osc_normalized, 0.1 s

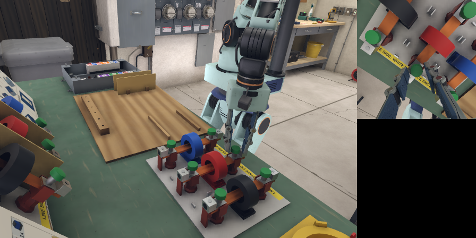R 349 357 103, 0 0 -100, 80 -61 0, 36. Base. Camera 816 727 491, -50 -72 -48, -83 55 5

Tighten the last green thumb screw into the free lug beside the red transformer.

[0.003, -0.004, -0.002, 0.000, 0.000, 0.263, 0.47, 0.000, 0.000, 0.000]
